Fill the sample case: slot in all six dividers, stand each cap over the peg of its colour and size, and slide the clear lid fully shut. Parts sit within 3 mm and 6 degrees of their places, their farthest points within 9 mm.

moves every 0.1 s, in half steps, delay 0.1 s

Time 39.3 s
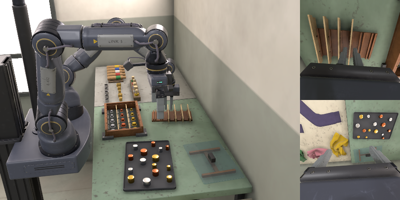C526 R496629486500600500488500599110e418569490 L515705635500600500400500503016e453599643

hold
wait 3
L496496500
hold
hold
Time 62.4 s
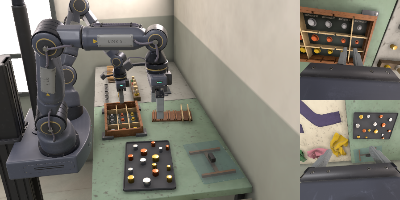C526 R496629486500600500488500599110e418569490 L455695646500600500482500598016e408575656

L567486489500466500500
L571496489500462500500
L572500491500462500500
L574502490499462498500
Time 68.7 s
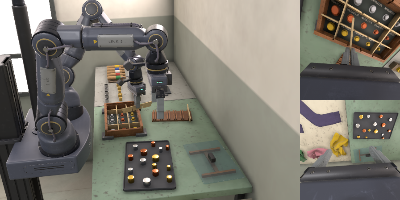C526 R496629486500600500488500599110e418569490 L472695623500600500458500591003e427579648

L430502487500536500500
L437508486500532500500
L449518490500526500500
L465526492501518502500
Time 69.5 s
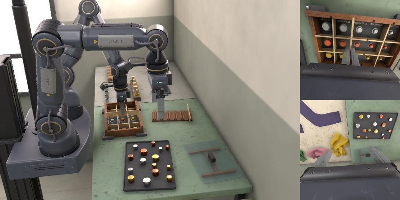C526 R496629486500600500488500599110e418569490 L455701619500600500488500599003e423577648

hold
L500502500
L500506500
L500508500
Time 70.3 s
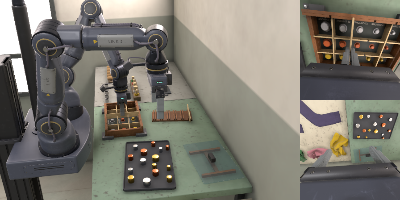C526 R496629486500600500488500599110e418569490 L456703619500600500487500599003e426578647

L498510501
L498510501
L499506503500498500500
L497502503500500500500
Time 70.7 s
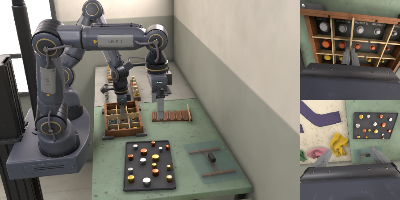C526 R496629486500600500488500599110e418569490 L456705619500600500487500599003e427579647

L497502503500504500500
L498502501500506500500
L499502496
L499500496500500500500
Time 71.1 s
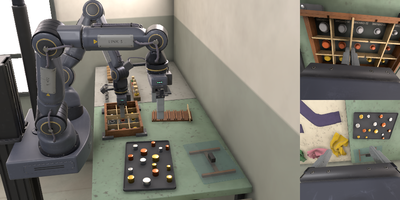C526 R496629486500600500488500599110e418569490 L456705619500600500489500599003e428579647

L499502496500494500500
hold
L498502501500500500500
L498504501499502498500
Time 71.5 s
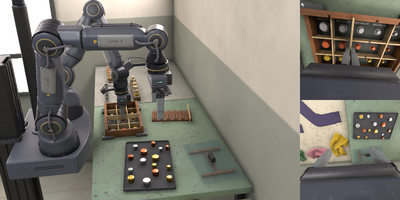C526 R496629486500600500488500599110e418569490 L456705619499600501487499599003e428579647

L498508501
L498510501
L498510501
L497512499
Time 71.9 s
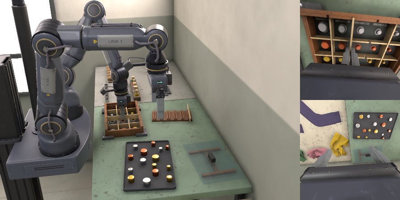C526 R496629486500600500488500599110e418569490 L456707619500600500488500599003e430580646

L497512499
L498512501
L498512501
L497512499
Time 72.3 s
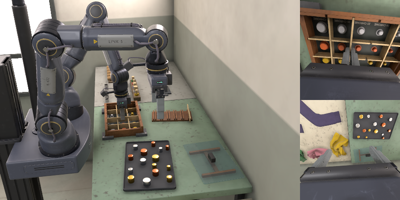C526 R496629486500600500488500599110e418569490 L456709619500600500488500599003e432581645

L497512499e513510506
L498512501e513512506
L498512501e513508501
Le509504496
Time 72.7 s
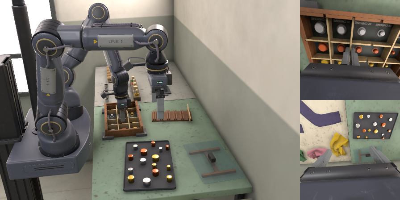C526 R496629486500600500488500599110e418569490 L456711619500600500488500599003e434582646

L497504499
L497502499
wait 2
L498498501
hold
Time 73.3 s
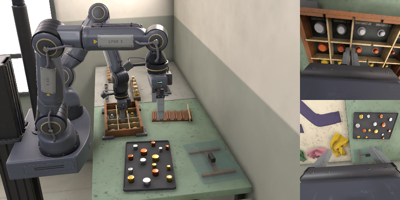C526 R496629486500600500488500599110e418569490 L456711619500600501488499599003e434582646

hold
hold
L498500501500500500513
hold
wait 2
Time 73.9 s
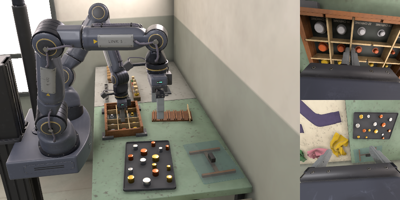C526 R496629486500600500488500599110e418569490 L456711619500600500488500599008e434582646

L497498499
L497486499
L497470499
L498446501
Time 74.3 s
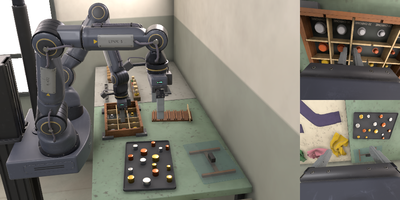C526 R496629486500600500488500599110e418569490 L456710619500600500488500599016e433582646

L500430500
L512434504500494500500
L530450505500486500500
L551468510498474501500
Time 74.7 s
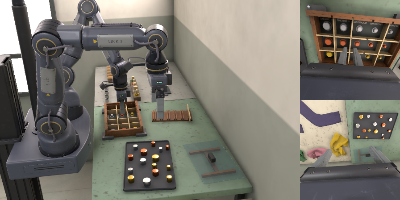C526 R496629486500600500488500599110e418569490 L456698619500600500487500599016e421576649

L568484514498466501500
L578496517500462500500
L579500514502462499500
L579500514502462499500
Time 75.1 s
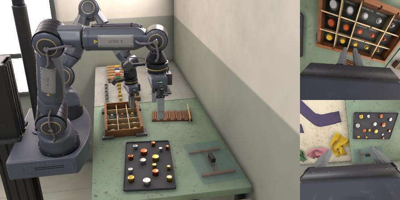C526 R496629486500600500488500599110e418569490 L472694622500600500462500592016e426579648

L579502516500462500500
L579502516499462498500e547530499
L579502516499462498500e546532497
L579500516499462498500e546532493
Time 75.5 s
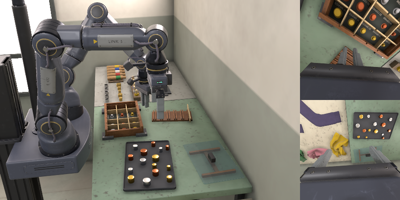C526 R496629486500600500488500599110e418569490 L487694625499600500441500581016e434583648

L581502515502460499500e547534488
L579502514502462499500
L577502515500462500500
L579500516499462498500
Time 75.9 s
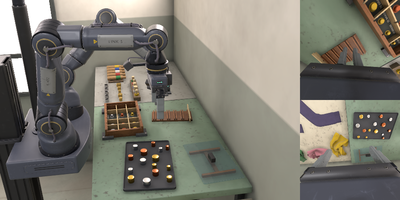C526 R496629486500600500488500599110e418569490 L506695628499600500419499558016e446592645

L579500516499460498500
L579502516501460497500
L581504515502462499500
L579508514500464500500
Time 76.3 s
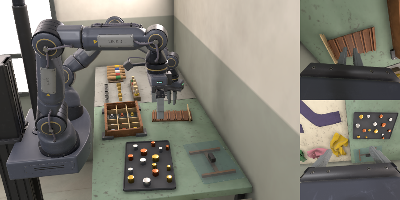C526 R496629486500600500488500599110e418569490 L523696631500600500406500533016e455602641

L578516517499462498500
L568526514501466497500
L554536511502474499500
L533534507500484500500
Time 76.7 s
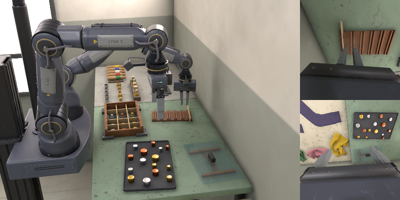C526 R496629486500600500488500599110e418569490 L537699634500600500401500511016e463613637

L512528504499492498500
L503516503
hold
hold
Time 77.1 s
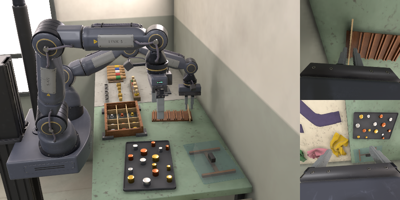C526 R496629486500600500488500599110e418569490 L541705635500600500400500503016e467622635

hold
L496512501
L496526501
L496532501
L498526501
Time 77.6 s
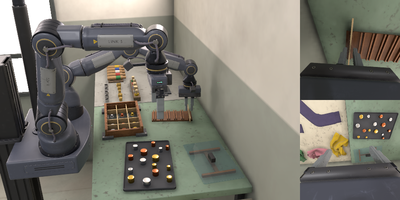C526 R496629486500600500488500599110e418569490 L541709635500600500400500503016e467624635

L498514501
L498504501
hold
hold
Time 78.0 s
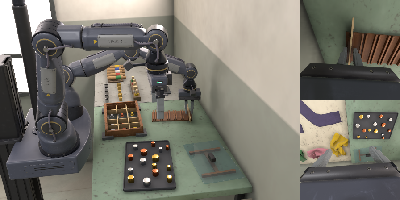C526 R496629486500600500488500599110e418569490 L542712635500600500400500503016e468625635

L498498501500500500484
hold
hold
hold
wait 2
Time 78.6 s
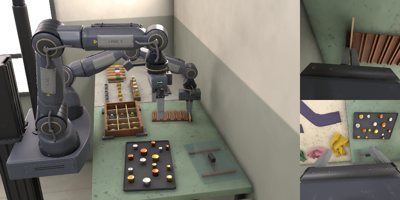C526 R496629486500600500488500599110e418569490 L542712635500600500400500503003e468625635

L498490501
L498476501
L497454499
L496434500
L485428500500506500500
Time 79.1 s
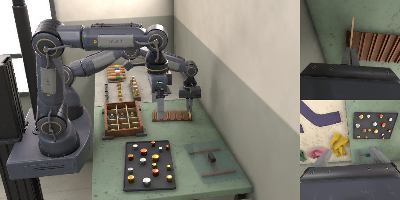C526 R496629486500600500488500599110e418569490 L542707635500600500400500503003e467623635

L463440499500516500500
L444460499500526500500e462430528
L428480498500532500500
L418492500500536500500
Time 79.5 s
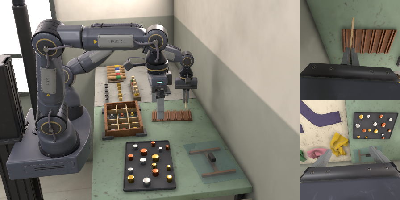C526 R496629486500600500488500599110e418569490 L534695635500600500401500516003e459606640

L414498499500538500500
L415498497498538501500
L415498497499538503500
L416500499501538502500
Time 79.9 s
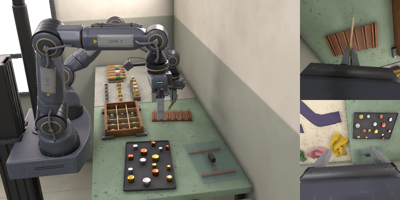C526 R496629486500600500488500599110e418569490 L519694634501600500408501539003e450597644

L415500497500538500500
L417498496500538500500
L416498499500538500500
L416500499501538502500e450474522
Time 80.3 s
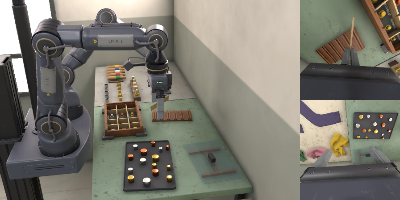C526 R496629486500600500488500599110e418569490 L502694634501600500422500563003e440588648

L418500498501538502500
L418498498498538501500
L415498497498538501500
L418500498500536500500
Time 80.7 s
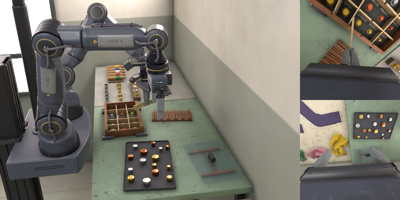C526 R496629486500600500488500599110e418569490 L482694633501600500445501584003e427581652

L417500496501538502500
L418500498501538502500
L419500497500536500500
L424508498500534500500
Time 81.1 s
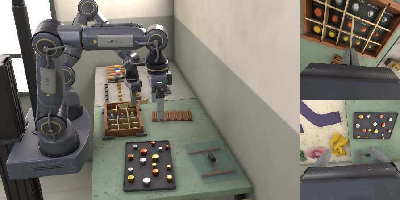C526 R496629486500600500488500599110e418569490 L465695633500600500470500595003e416576653

L439518498500528500500
L457526500500520500500
L478528500
L491522499
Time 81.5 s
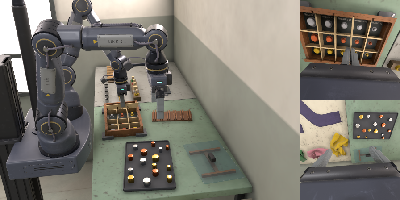C526 R496629486500600500488500599110e418569490 L454699632500600500488500599003e415576653

hold
L498502501500500500500
hold
hold
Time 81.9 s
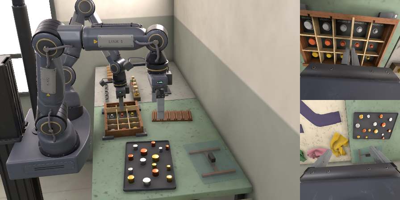C526 R496629486500600500488500599110e418569490 L454701632500600500488500599003e416577653

hold
hold
L500502500
L500506500
L500508500
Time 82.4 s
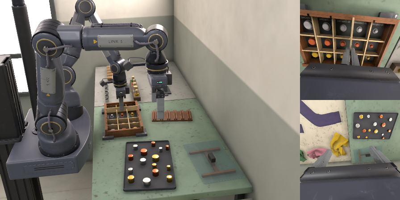C526 R496629486500600500488500599110e418569490 L454702632500600500488500599003e417577653

L498508501
L498508501
L498510501
L498510501
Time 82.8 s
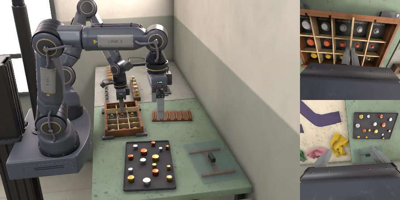C526 R496629486500600500488500599110e418569490 L454703632500600500488500599003e419578654

L498510501
L499506503500498500500
L497504503500496500500
L497502503500500500500
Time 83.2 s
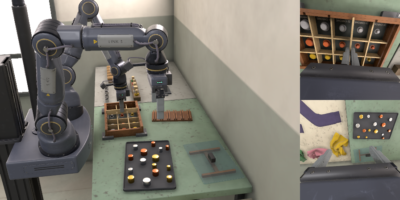C526 R496629486500600500488500599110e418569490 L454705633500600500487500599003e420579654

L498502501500506500500
L499500498
L498500494
L498500494500496500500
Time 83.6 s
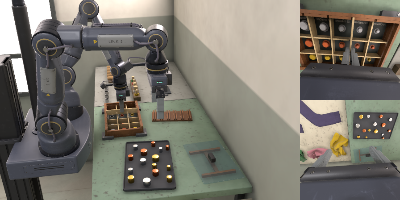C526 R496629486500600500488500599110e418569490 L454705632500600500489500599003e421579654

L499500498500494500500
L498502501
L497504503500502500500
L497506503
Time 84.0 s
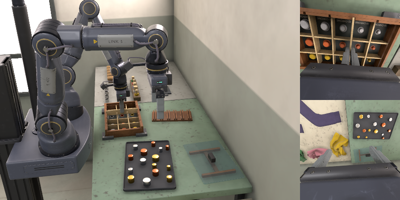C526 R496629486500600500488500599110e418569490 L454705632500600500487500599003e421579653

L499508503
L498510501
L498510501
L498512501
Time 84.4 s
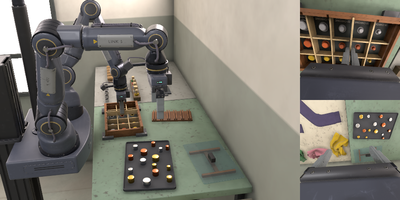C526 R496629486500600500488500599110e418569490 L454707632500600500488500599003e423580653

L498512501
L498512501
L498512501
L498512501
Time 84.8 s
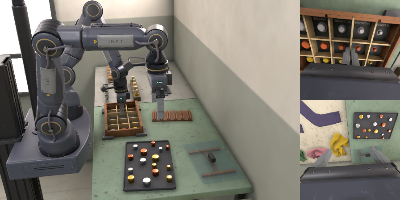C526 R496629486500600500488500599110e418569490 L454709632500600500488500599003e425581653

L498512501
L498512501
L498510501
L498504501
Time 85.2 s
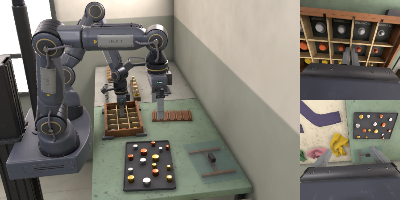C526 R496629486500600500488500599110e418569490 L454711632500600500488500599003e427582653

L498500501
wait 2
R498498501500500500460 L498500501500500500511
R498498501500500500460
R498498501500500500460
hold
R496500500500500500460
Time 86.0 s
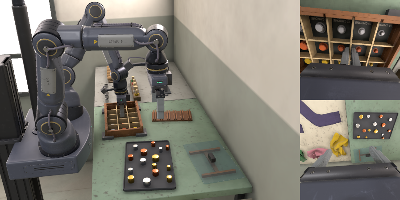C526 R496629486500600500488500599098e418569490 L454711633500600500488500599014e427582653

R496500500500500500460
R497498499500500500464
hold
hold
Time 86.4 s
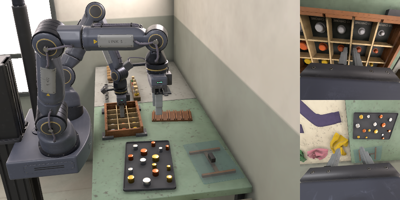C526 R496629486500600500488500599047e418569490 L454711633500600500488500599014e428582653

hold
R497502503 L497496499
R497512510500496500500 L497484499
R497524520499490498500 L498468501
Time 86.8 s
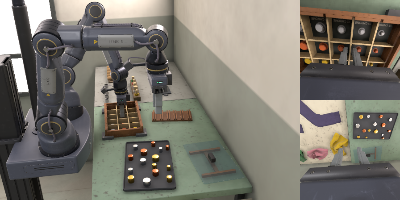C526 R496629486499600500488500599040e418569490 L454711632500600500488500599014e427582653

R496546538499484498500 L498444501
R494566556500476500500 L498426505
R495580564500472500500 L495420526
R497584568500472500500 L492428550
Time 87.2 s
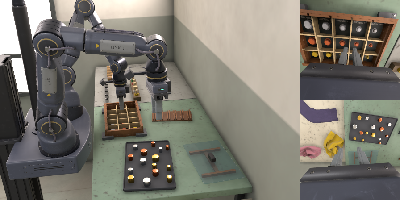C526 R496640495500600500475500597040e418569490 L454699633500600500488500599014e416576653

R495586571502470499500 L487440576
R495584569502470499500 L485454592
R495586571500470500500 L484462603
R495586571500470500500 L485470605
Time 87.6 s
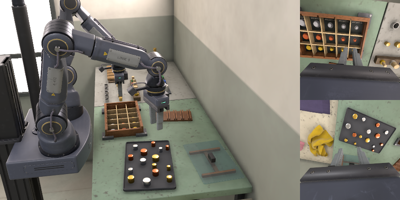C526 R496659509500600500455500589040e424570492 L452687650500600500488500599014e399572652

R495588571501470497500 L483472605
R495588569501470497500 L483474605
R496586566500472500500 L483474604
R497588563500472500500 L483474605
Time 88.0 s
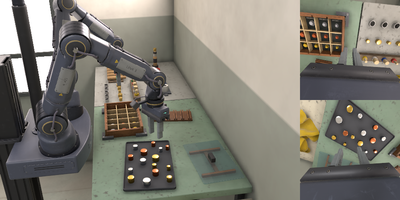C526 R495680525500600500435500576040e438574499 L448681674500600500488500599014e393571652

R496592560502474499500 L483472605
R495590553502476499500 L484474601
R496584540502482499500 L485478588
R498570527499488498500 L487482572
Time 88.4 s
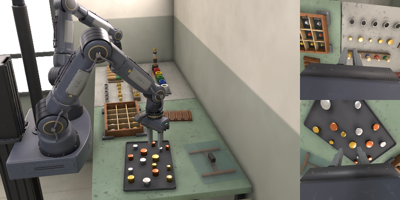C526 R495699537500600500423500564040e452582506 L446676695500600500488500599014e395572655

R498550512 L491486549
R498534505502498499500 L493490531
R499516498 L495494515
hold
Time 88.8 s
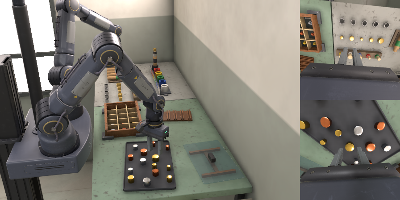C526 R494707539500600500421500562040e457585509 L444674703500600500488500599014e396574657

hold
R497498499
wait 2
L499498496
hold
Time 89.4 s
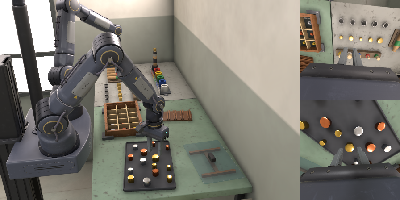C526 R494707539500600501421500562040e457585509 L444674703500600500488500599014e396574657

L499498496
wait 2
L499498498
R497506497
R499518496498500501500
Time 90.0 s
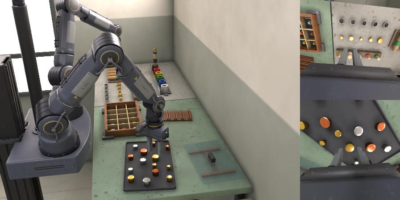C526 R494707539500600501421500562040e457585509 L445674703500600500488500599014e396574657

R499528498
R499528498
R497520499
hold
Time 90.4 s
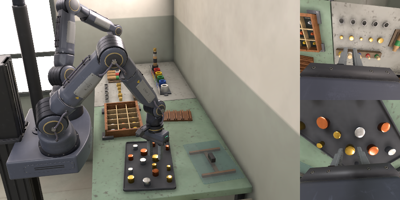C526 R494712538500600500421500562040e460588511 L445674703500600500488500599014e396574657

hold
hold
R499498498500500500460
hold
hold
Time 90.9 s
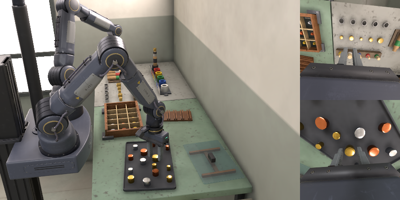C526 R494713538500600500421500562037e461589511 L445674703500600500488500599014e396574657

hold
hold
hold
R497492499
R497476499
